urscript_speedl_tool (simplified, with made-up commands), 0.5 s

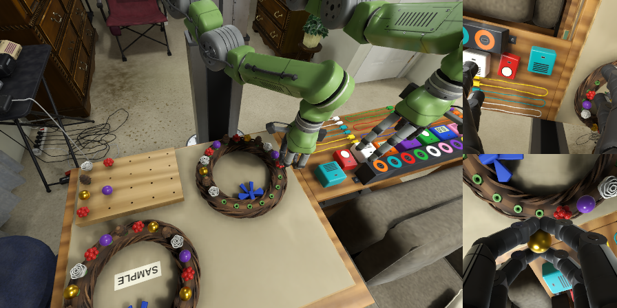R 196 486 336, 0 100 0, 9 0 100, 0, tips 19 -6 147, 18 6 147, -18 6 147, -18 -7 147. L 407 370 325, 0 100 0, -88 0 -48, 126, tips 18 74 147, 18 -74 147, -18 -74 147, -18 74 147. Base. Camera 627, 5 81 59, 100 -6 0

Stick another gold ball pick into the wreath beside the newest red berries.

right: speedl(in_tool([0.000, -0.001, 0.092, 0.00, 0.00, 0.00]), a=5)
right: rq_move(255)
right: set_thumb([0.000, 0.000, 0.000])
right: set_index([0.000, 0.000, 0.000])
right: set_middle([0.000, 0.000, 0.000])
right: set_ring([0.000, -0.002, 0.001])
left: speedl(in_tool([0.000, 0.000, 0.000, 0.00, 0.00, 0.00]), a=5)
left: rq_move(0)
left: set_thumb([0.000, 0.000, 0.000])
left: set_index([0.000, 0.000, 0.000])
left: set_middle([0.000, 0.000, 0.000])
left: set_ring([0.000, 0.000, 0.000])
set_base([0.000, 0.000, 0.000])
